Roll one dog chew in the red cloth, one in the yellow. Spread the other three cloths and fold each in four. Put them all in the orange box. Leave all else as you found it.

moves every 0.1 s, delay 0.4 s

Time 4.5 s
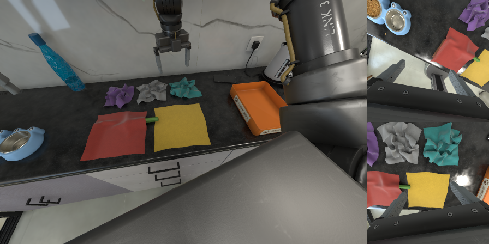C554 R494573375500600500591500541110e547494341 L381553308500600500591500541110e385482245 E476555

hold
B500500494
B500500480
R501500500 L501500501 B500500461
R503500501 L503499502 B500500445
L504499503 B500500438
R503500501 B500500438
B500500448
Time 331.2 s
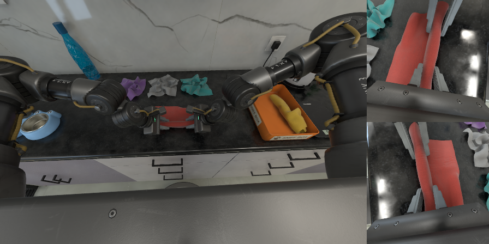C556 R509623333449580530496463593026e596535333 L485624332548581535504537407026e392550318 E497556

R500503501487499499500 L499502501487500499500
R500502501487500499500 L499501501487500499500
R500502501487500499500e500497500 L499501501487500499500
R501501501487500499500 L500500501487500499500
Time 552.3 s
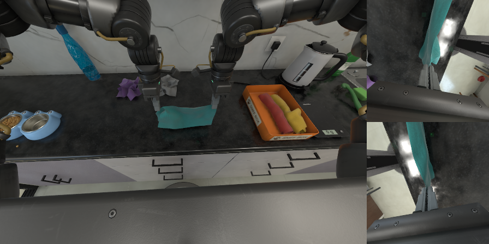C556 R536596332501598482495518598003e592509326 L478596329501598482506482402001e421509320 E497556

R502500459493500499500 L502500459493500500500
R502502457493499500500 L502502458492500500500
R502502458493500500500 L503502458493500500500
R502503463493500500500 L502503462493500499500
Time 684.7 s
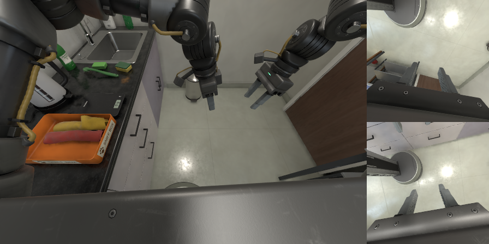C556 R568588335470595493494505600055e637518300 L530587333529596496496505600053e450505319 E497556

hold
hold
B500500497
B500500485
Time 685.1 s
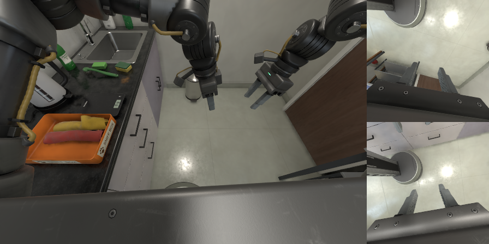C556 R568588335470595493494505600055e637518301 L530587333529596496496505600053e450505319 E497556

B501500466
R501499498 B502500449
L502499498 B505500440
R502500499 B507501442
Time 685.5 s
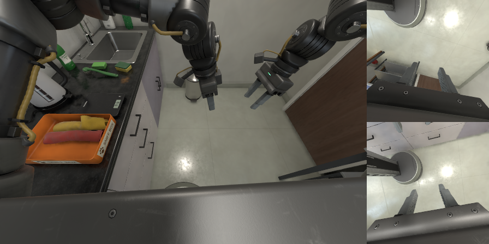C556 R568588335470595493494505600055e638518300 L530587333529595496496505600053e450505319 E497556

B511501454
B517501472
R498502503 B527501490
R495500502 L495500502 B539501491
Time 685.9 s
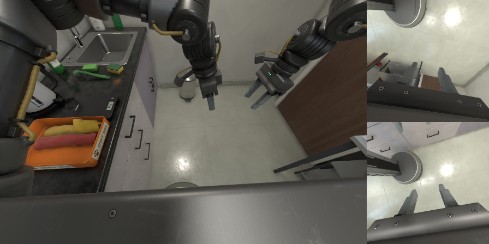C555 R568587335470595494494505600055e637518302 L530586333529596497496505600053e450506321 E497556

R496500503 B545500488
B544500488
B534500488
B519500489
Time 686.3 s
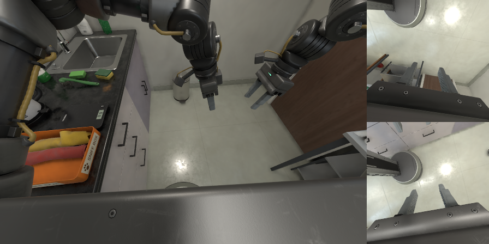C556 R568587335470595494494505600055e638518301 L530587333529596497496505600053e450505320 E497556

B505500492
B499500503
B498500516
B500500525
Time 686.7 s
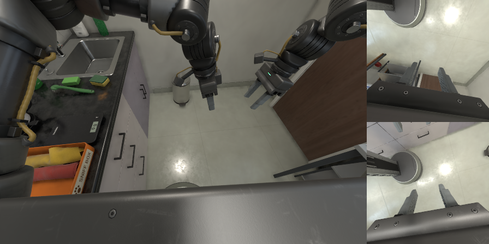C556 R568588334470595492494506600055e637518298 L530588332529595495496506600053e450505317 E497556

R497502505 B500500531
R498501503 B501500537
B500500542
L499498497 B500500547
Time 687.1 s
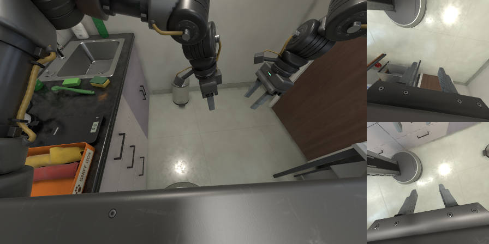C555 R568587335470595494494505600055e637518302 L530587333529596497496505600053e450506320 E497556

B499500552
R499500501 B499500558
B499500563
B500500569
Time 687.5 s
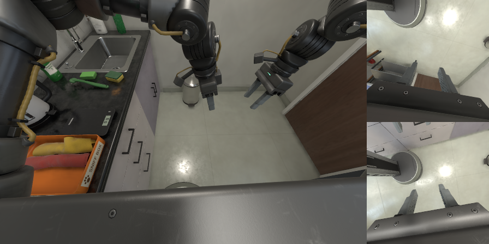C556 R568587335470595493494505600055e637518301 L530587333529596496496505600053e450505320 E497556

B500500573
R498500500 B500500576
L499500500 B499500578
B499500583
